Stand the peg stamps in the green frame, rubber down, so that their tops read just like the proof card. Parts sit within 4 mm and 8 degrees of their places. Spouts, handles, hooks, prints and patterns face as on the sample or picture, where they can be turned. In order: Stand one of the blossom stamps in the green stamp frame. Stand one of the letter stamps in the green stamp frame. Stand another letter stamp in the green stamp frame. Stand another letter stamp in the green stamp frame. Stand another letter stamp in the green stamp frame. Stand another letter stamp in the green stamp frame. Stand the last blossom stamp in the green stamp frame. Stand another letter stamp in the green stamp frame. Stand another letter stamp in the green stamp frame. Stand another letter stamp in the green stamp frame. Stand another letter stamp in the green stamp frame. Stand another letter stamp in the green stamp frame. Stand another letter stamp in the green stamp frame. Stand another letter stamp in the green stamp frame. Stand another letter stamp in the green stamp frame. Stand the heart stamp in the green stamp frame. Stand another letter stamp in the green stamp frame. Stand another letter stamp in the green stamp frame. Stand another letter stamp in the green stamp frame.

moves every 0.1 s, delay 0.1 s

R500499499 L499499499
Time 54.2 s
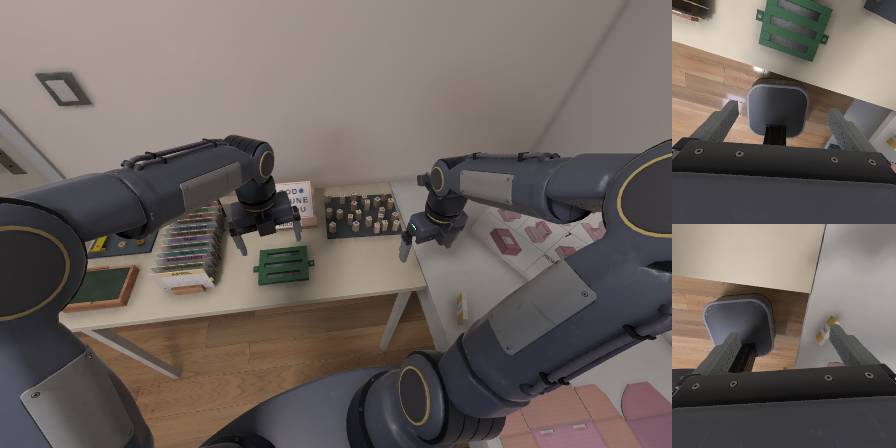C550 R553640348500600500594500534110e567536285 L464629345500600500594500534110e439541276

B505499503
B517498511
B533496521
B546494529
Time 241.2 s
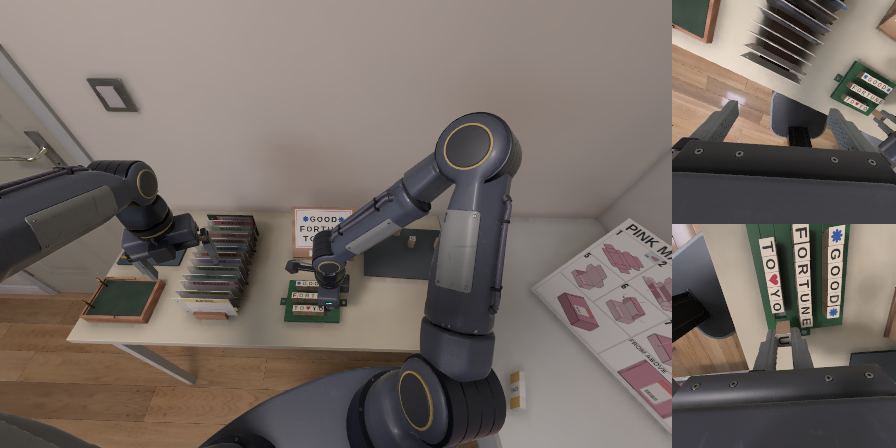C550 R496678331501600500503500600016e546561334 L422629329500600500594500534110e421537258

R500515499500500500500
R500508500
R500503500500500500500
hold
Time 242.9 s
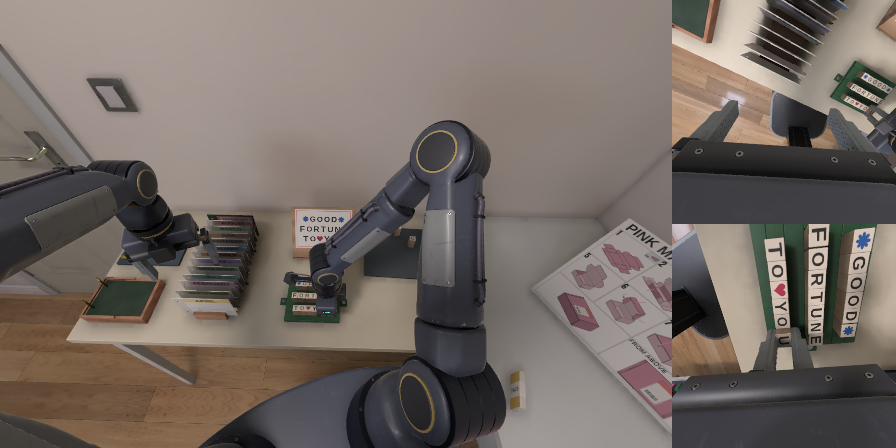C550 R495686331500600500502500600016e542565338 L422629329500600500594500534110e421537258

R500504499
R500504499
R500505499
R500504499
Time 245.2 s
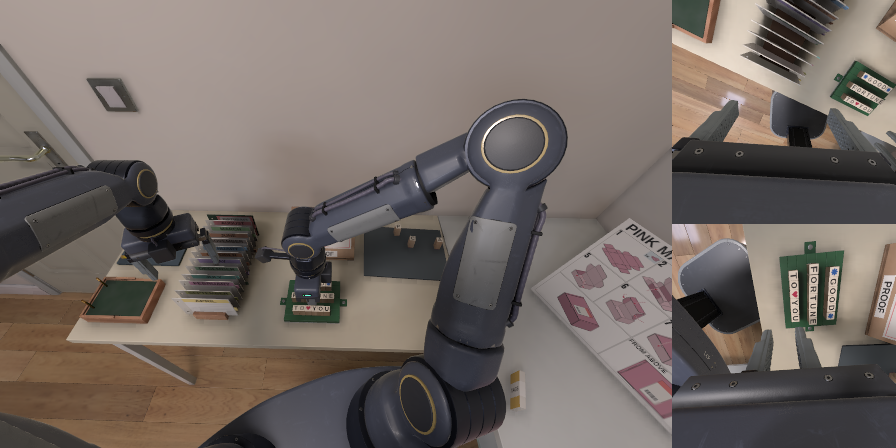C550 R485648324500600500502500600027e551547318 L422629329500600500594500534110e421537258

R497486497
hold
hold
hold
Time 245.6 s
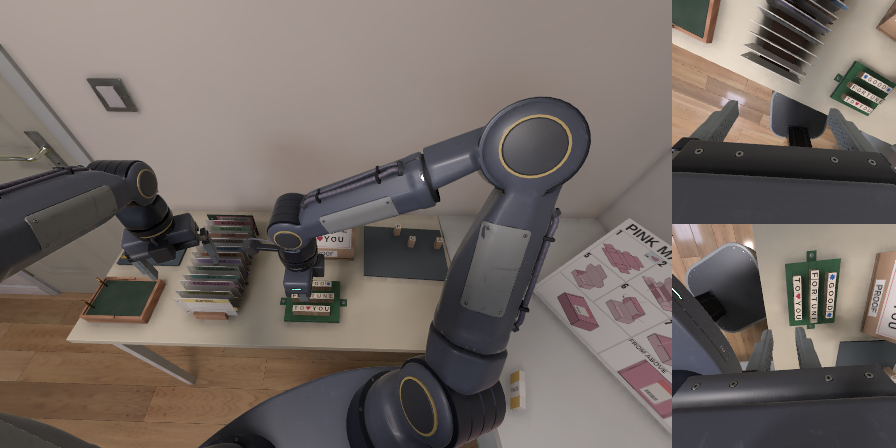C550 R483642323500600500502500600027e552546317 L421629329500600500594500534110e421537258

hold
hold
hold
hold
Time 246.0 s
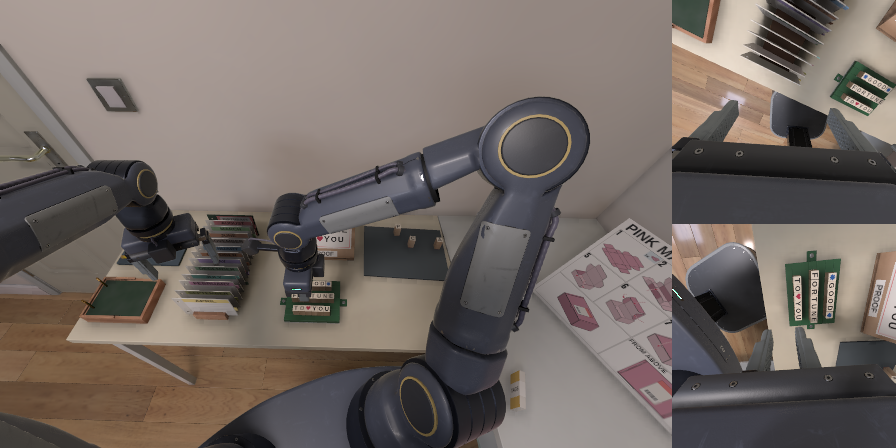C550 R483642323500600500502500600027e552546317 L421629329500600500594500534110e421537258

hold
hold
hold
hold
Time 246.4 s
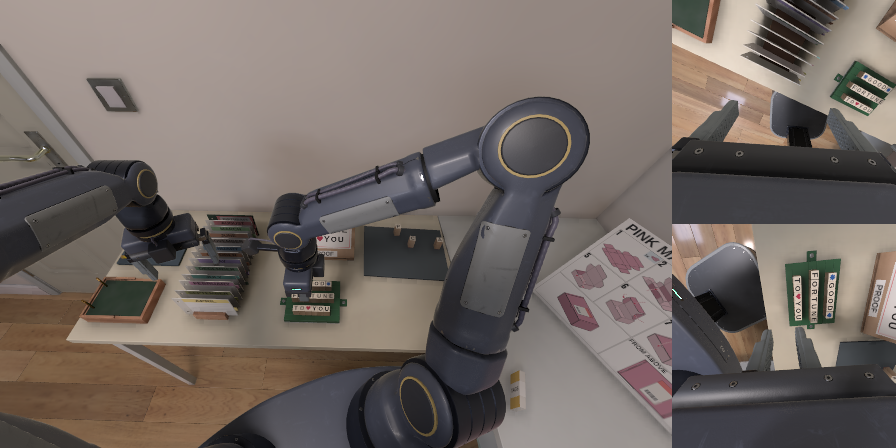C550 R483642323500600500502500600027e552546317 L421629329500600500594500534110e421537258

done
